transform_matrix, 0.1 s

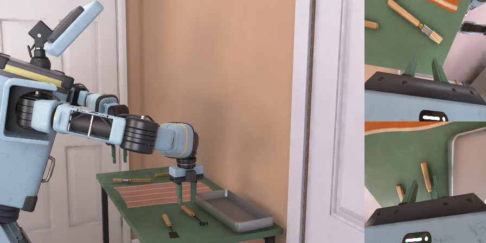R 528 -238 47, 0 0 -100, 100 9 0, 40. L 398 249 83, 0 0 -100, -100 0 0, 36. Base. Camera 1 -1653 579, 34 93 -17, 94 -34 0
right matrix: -0.091 0.996 0.004 0.528 0.996 0.091 0.001 -0.238 0.000 0.004 -1.000 0.047; gripper: 0.040
left matrix: 0.004 -1.000 0.003 0.398 -1.000 -0.004 -0.005 0.249 0.005 -0.003 -1.000 0.083; gripper: 0.036
base: 0.000 0.000 0.000

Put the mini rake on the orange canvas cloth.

right matrix: -0.091 0.996 0.005 0.528 0.996 0.091 0.000 -0.238 0.000 0.005 -1.000 0.045
